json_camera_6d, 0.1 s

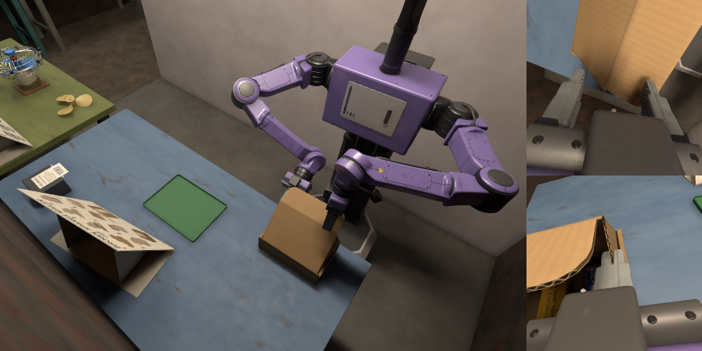R 64 112 1059, -55 81 -18, -80 -45 40, 2. L 205 127 914, -11 71 70, 44 -59 67, 68. Base. Camera 1017, 2 -64 -77
{"right": {"position": [0.064, 0.112, 1.059], "rotation": [-0.239, -0.366, -0.900, -0.798, -0.454, 0.396], "gripper": 0.002}, "left": {"position": [0.205, 0.127, 0.914], "rotation": [-0.890, -0.383, 0.248, 0.443, -0.593, 0.673], "gripper": 0.068}, "base": [0.000, 0.000, 0.000]}

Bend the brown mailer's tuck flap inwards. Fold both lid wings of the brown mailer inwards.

{"right": {"position": [0.064, 0.112, 1.059], "rotation": [-0.241, -0.369, -0.898, -0.797, -0.452, 0.400], "gripper": 0.000}, "left": {"position": [0.167, 0.116, 0.940], "rotation": [-0.825, -0.448, 0.346, 0.560, -0.561, 0.609], "gripper": 0.068}, "base": [0.000, 0.000, 0.000]}
